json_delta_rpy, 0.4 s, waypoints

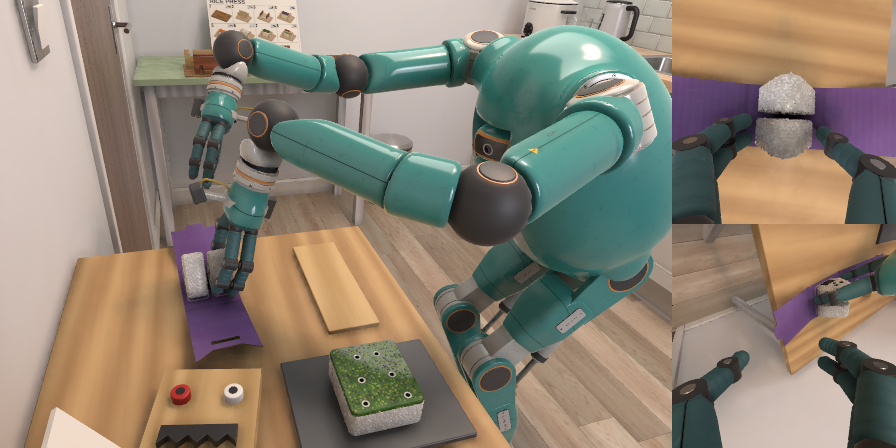R 707 74 103, 23 54 -81, -2 83 55, 76, tips 0 -47 145, 12 46 147, -12 46 147. L 671 256 28, 36 10 -93, 24 -97 0, 71, tips 0 44 145, 12 -43 147, -12 -44 147. Camera 597 863 448, -14 -86 -49, -99 14 5

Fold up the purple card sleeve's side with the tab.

{"right": {"position": {"x": 0.1, "y": 0.1, "z": 0.2}, "grip": 0.61, "thumb": {"thumb_x": 0.0, "thumb_y": -0.3, "thumb_z": -0.4}, "index": {"index_x": 0.0, "index_y": 0.7, "index_z": -0.3}, "middle": {"middle_x": 0.0, "middle_y": 0.7, "middle_z": -0.3}}, "left": {"position": {"x": -5.0, "y": -1.8, "z": 11.1}, "rotation": {"roll": -1.0, "pitch": -0.7, "yaw": 1.8}, "grip": 0.60, "thumb": {"thumb_x": 0.0, "thumb_y": 2.1, "thumb_z": 0.0}, "index": {"index_x": 0.0, "index_y": -2.2, "index_z": 0.0}, "middle": {"middle_x": 0.0, "middle_y": -2.5, "middle_z": 0.0}}}
